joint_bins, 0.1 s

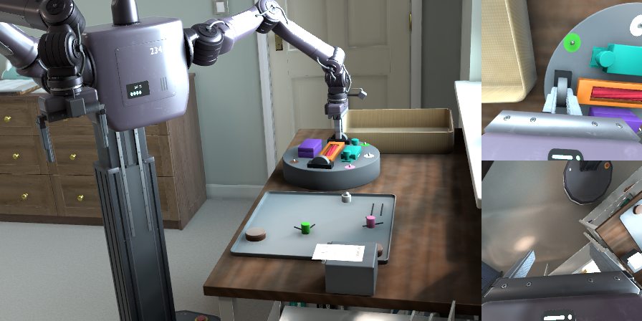R joints -10 134 22 118 -73 41 137, 399 -313 400, 0 0 -100, 0 100 0, 110. L joints 55 110 -110 66 -41 30 -90, 76 753 101, 1 0 -100, 53 -85 0, 17. Torso joints 757. Base. Camera 1628 -737 778, -78 53 -33, 58 81 -9

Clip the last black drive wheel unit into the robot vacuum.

128 128 128 128 128 128 128 255 128 128 128 128 128 128 128 76 128 128 128 128
